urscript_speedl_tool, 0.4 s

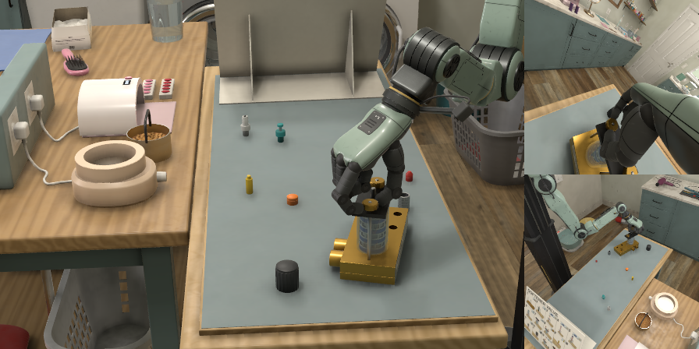R 145 668 1226, -1 100 2, -88 0 -47, 14, tips 22 33 129, 25 78 131, 8 54 84, -14 50 75. Base. Camera 808, -1 44 90, 100 3 0

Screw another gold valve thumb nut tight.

speedl(in_tool([0.000, 0.000, 0.000, 0.00, 0.00, 0.00]), a=5)
rq_move(244)
set_thumb([-0.027, 0.015, -0.001])
set_index([0.024, -0.020, -0.001])
set_middle([0.000, 0.000, 0.000])
set_ring([0.000, 0.000, 0.000])
set_base([0.000, 0.000, 0.000])
